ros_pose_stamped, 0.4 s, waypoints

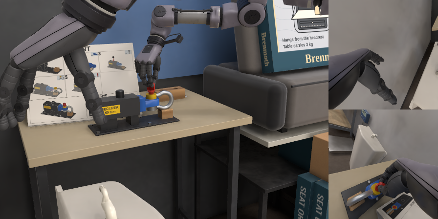R 416 -351 143, -1 -1 -100, 43 90 -1, 6, tips 15 37 124, 21 56 125, 5 59 125, -11 40 64, -27 38 57. L 443 449 278, 0 0 -100, -100 0 0, 96, tips 15 12 123, 26 -105 124, 5 -106 125, -16 -106 122, -40 -102 103. Base. Camera 256 891 421, 9 -95 -29, -100 -9 -2
right_pose: {position: {x: 0.4157, y: -0.3506, z: 0.1433}, orientation: {x: -0.223, y: -0.975, z: 0.004, w: 0.004}}
right_gripper: {position: 0.0056}
right_thumb: {thumb_x: 0.0148, thumb_y: 0.0370, thumb_z: 0.1236}
right_index: {index_x: 0.0213, index_y: 0.0565, index_z: 0.1246}
right_middle: {middle_x: 0.0050, middle_y: 0.0588, middle_z: 0.1249}
right_ring: {ring_x: -0.0113, ring_y: 0.0398, ring_z: 0.0636}
right_little: {little_x: -0.0271, little_y: 0.0375, little_z: 0.0574}
left_pose: {position: {x: 0.4434, y: 0.4494, z: 0.2776}, orientation: {x: 0.707, y: -0.707, z: 0.001, w: 0.001}}
left_gripper: {position: 0.0960}
left_thumb: {thumb_x: 0.0150, thumb_y: 0.0120, thumb_z: 0.1231}
left_index: {index_x: 0.0259, index_y: -0.1054, index_z: 0.1244}
left_middle: {middle_x: 0.0050, middle_y: -0.1062, middle_z: 0.1253}
left_ring: {ring_x: -0.0161, ring_y: -0.1063, ring_z: 0.1217}
left_little: {little_x: -0.0397, little_y: -0.1020, little_z: 0.1032}
base: {forward: 0.0000, left: 0.0000, turn_left: 0.000}

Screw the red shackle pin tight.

right_pose: {position: {x: 0.4176, y: -0.3471, z: 0.1420}, orientation: {x: -0.605, y: -0.796, z: 0.001, w: 0.001}}
right_gripper: {position: 0.0000}
right_thumb: {thumb_x: 0.0167, thumb_y: 0.0497, thumb_z: 0.1191}
right_index: {index_x: 0.0213, index_y: 0.0508, index_z: 0.1225}
right_middle: {middle_x: 0.0050, middle_y: 0.0501, middle_z: 0.1213}
right_ring: {ring_x: -0.0114, ring_y: 0.0410, ring_z: 0.0600}
right_little: {little_x: -0.0271, little_y: 0.0380, little_z: 0.0550}
left_pose: {position: {x: 0.4435, y: 0.4499, z: 0.2779}, orientation: {x: 0.707, y: -0.707, z: 0.000, w: 0.000}}
base: {forward: 0.0001, left: -0.0001, turn_left: 0.000}
